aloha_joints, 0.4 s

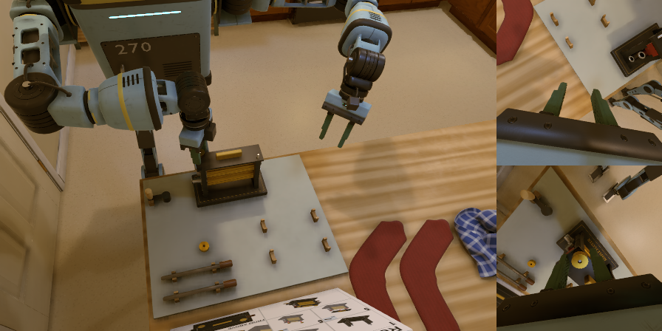R joints 103 2 -89 92 -96 91 -153, 404 75 164, 0 0 -100, -89 45 0, 37. L joints 87 89 -73 110 -82 62 -26, 437 435 180, 30 -30 -91, -71 -71 1, 44. Torso joints 464. Base. Camera 971 38 872, -57 17 -80, 24 97 4
[1.517, 1.545, -1.280, 1.926, -1.423, 1.088, -0.455, 0.40, 1.806, 0.032, -1.554, 1.609, -1.670, 1.585, -2.671, 0.33, 0.464, 0.000, 0.000, 0.000]

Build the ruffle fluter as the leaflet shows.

[1.517, 1.545, -1.280, 1.926, -1.422, 1.088, -0.455, 0.40, 1.809, 0.029, -1.552, 1.605, -1.664, 1.585, -2.732, 0.33, 0.464, 0.000, 0.000, 0.000]
